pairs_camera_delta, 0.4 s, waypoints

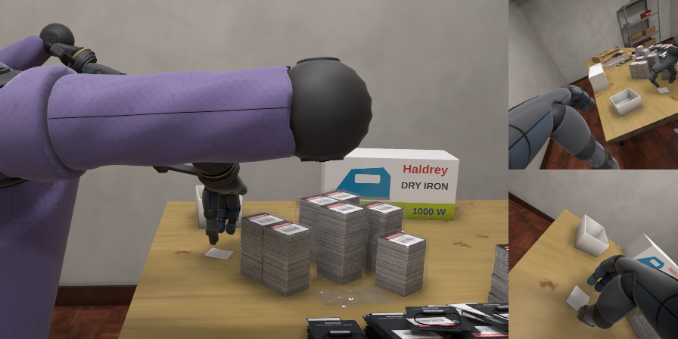R -57 102 860, -3 98 21, 31 -19 93, 36, tips 17 14 106, 26 66 107, 7 66 107. L -294 -129 1107, 20 98 -6, -97 19 -17, 83, tips 17 11 104, 26 -92 107, 7 -92 107. Camera 326, 1 -98 -21

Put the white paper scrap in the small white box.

R: position x=+1 y=+16 z=+6 rotation rx=-0.6 ry=-0.1 rz=-0.1 grip=+1 thumb thumb_x=+0 thumb_y=+0 thumb_z=+0 index index_x=+0 index_y=+0 index_z=+0 middle middle_x=+0 middle_y=+0 middle_z=+0 | L: position x=+0 y=+0 z=+0 thumb thumb_x=+0 thumb_y=+0 thumb_z=+0 index index_x=+0 index_y=+0 index_z=+0 middle middle_x=+0 middle_y=+0 middle_z=-1
